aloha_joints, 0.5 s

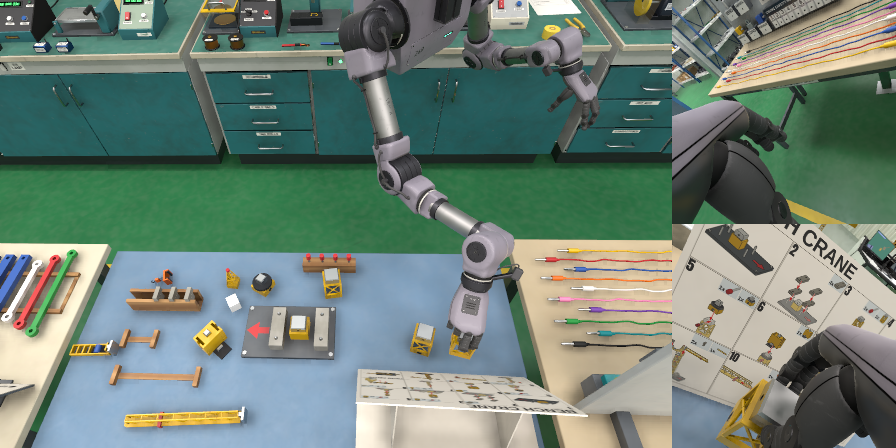R joints 28 10 69 -21 -77 57, 595 -439 881, -1 1 -100, 52 -86 -1, 34, tips 15 22 124, 23 70 125, 5 70 125, -12 41 57, -28 39 52. L joints -11 28 138 19 -87 20, 396 329 968, 0 0 -100, -100 0 0, 96, tips 15 12 123, 26 -105 124, 5 -106 125, -16 -106 122, -40 -102 103. Torso joints 494. Base. Camera 696 -901 1802, -47 40 -79, 68 73 -4
[-0.186, 0.488, 2.404, 0.326, -1.511, 0.354, 1.00, 0.015, 0.012, 0.123, 0.026, -0.105, 0.124, 0.005, -0.106, 0.125, -0.016, -0.106, 0.122, -0.040, -0.102, 0.103, 0.496, 0.173, 1.210, -0.368, -1.348, 0.990, 0.35, 0.015, 0.022, 0.124, 0.023, 0.070, 0.125, 0.005, 0.070, 0.125, -0.012, 0.041, 0.057, -0.028, 0.039, 0.052, 0.494, 0.000, 0.000, 0.000]

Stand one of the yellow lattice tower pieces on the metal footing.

[-0.186, 0.486, 2.404, 0.325, -1.512, 0.352, 1.00, 0.015, 0.012, 0.123, 0.026, -0.105, 0.124, 0.005, -0.106, 0.125, -0.016, -0.106, 0.122, -0.040, -0.102, 0.103, 0.602, 0.229, 1.210, -0.400, -1.631, 1.214, 0.19, 0.017, 0.045, 0.118, 0.022, 0.059, 0.122, 0.005, 0.058, 0.121, -0.012, 0.043, 0.056, -0.027, 0.040, 0.051, 0.494, 0.000, 0.000, 0.000]
